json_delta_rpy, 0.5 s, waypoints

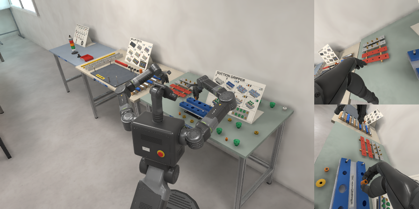R 607 -18 988, -1 -1 -100, 76 65 -1, 8, tips 15 34 124, 23 59 125, 6 56 125, -10 43 57, -22 42 51. L 621 264 1044, 0 0 -100, -100 -9 0, 96, tips 15 12 123, 21 -106 124, 4 -106 125, -13 -107 122, -28 -104 102. Base. Camera -957 -631 2066, 70 44 -55, 47 -88 -11

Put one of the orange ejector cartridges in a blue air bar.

{"right": {"position": {"x": 43.6, "y": 38.6, "z": -33.1}, "rotation": {"roll": 0.1, "pitch": -0.6, "yaw": -0.2}, "grip": 0.00, "thumb": {"thumb_x": 0.0, "thumb_y": 7.0, "thumb_z": -2.0}, "index": {"index_x": 0.0, "index_y": -3.1, "index_z": -0.8}, "middle": {"middle_x": -0.4, "middle_y": -3.7, "middle_z": -1.6}, "ring": {"ring_x": -0.1, "ring_y": 0.2, "ring_z": -0.2}, "little": {"little_x": 0.3, "little_y": 0.0, "little_z": -0.1}}, "left": {"position": {"x": -0.2, "y": 0.4, "z": 0.5}}}
